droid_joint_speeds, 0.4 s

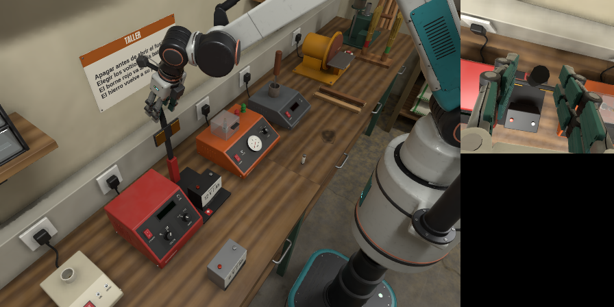R joints -26 40 126 -12 68 28, 751 300 356, 42 0 -91, 0 -100 0, 55. Torso joints 365. Camera 143 773 930, 41 -56 -72, -80 -59 0

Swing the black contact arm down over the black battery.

[0.00, 0.00, 0.00, 0.00, 0.00, 0.00, 0.87, 0.000]
